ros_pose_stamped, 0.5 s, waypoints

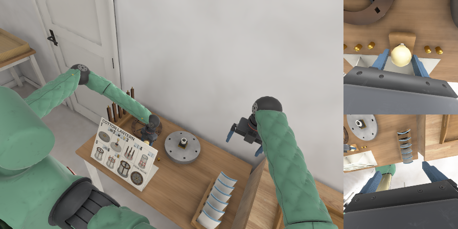R 570 -551 1350, 0 0 -100, 0 -100 0, 110. L 657 -37 827, -25 6 -97, -23 -97 0, 62. Base. Camera 2 -463 1981, 63 26 -73, 49 -86 11
right_pose: {position: {x: 0.5695, y: -0.5513, z: 1.3498}, orientation: {x: -1.000, y: 0.000, z: 0.001, w: 0.001}}
right_gripper: {position: 0.1100}
left_pose: {position: {x: 0.6567, y: -0.0368, z: 0.8273}, orientation: {x: -0.984, y: 0.117, z: 0.130, w: 0.017}}
left_gripper: {position: 0.0618}
base: {forward: 0.0000, left: 0.0000, turn_left: 0.000}

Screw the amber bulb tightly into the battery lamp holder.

right_pose: {position: {x: 0.5697, y: -0.5515, z: 1.3497}, orientation: {x: -1.000, y: 0.000, z: 0.001, w: 0.001}}
left_pose: {position: {x: 0.6567, y: -0.0371, z: 0.8244}, orientation: {x: -0.985, y: 0.117, z: 0.130, w: 0.016}}
left_gripper: {position: 0.0468}
